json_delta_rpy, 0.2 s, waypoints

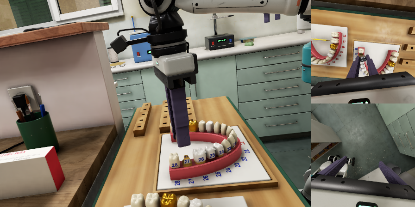R 407 -375 261, 0 0 -100, 0 -100 0, 128. L 181 656 109, 1 0 -100, 83 -55 1, 25. Base. Camera -113 957 322, 72 -62 -31, -68 -72 -16

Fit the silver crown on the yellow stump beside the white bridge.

{"right": {"position": {"x": 0.2, "y": 0.0, "z": 0.0}}, "left": {"position": {"x": -8.7, "y": 3.8, "z": -6.3}, "rotation": {"roll": -0.1, "pitch": 0.7, "yaw": -6.3}, "grip": 0.10}}
